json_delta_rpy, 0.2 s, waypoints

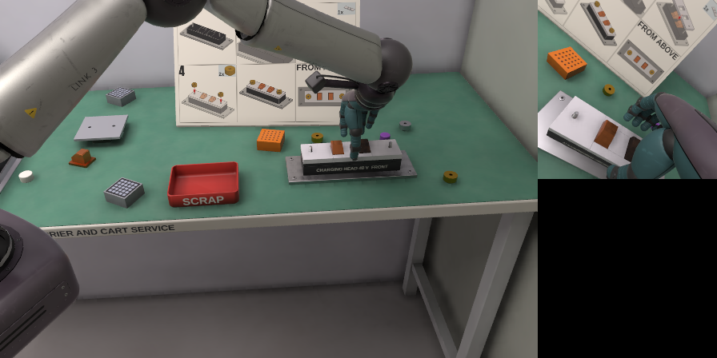R 662 -264 64, 0 3 -100, 85 52 1, 65, tips 15 7 124, 22 87 125, 3 87 125, -13 87 122, -27 88 110. Base. Camera -109 -539 572, 69 42 -59, 49 -87 -4

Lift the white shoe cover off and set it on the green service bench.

{"arm": {"position": {"x": -1.3, "y": 1.9, "z": -14.3}, "rotation": {"roll": 0.3, "pitch": 0.1, "yaw": -0.4}, "grip": 0.67, "thumb": {"thumb_x": 0.1, "thumb_y": -0.2, "thumb_z": -0.1}, "index": {"index_x": 0.0, "index_y": 0.2, "index_z": 0.0}, "middle": {"middle_x": 0.0, "middle_y": 0.1, "middle_z": 0.0}, "ring": {"ring_x": 0.0, "ring_y": 0.2, "ring_z": 0.0}, "little": {"little_x": -0.3, "little_y": 1.6, "little_z": -0.1}}, "base": {"forward": 0.0, "left": -0.2, "turn_left": 0.0}}
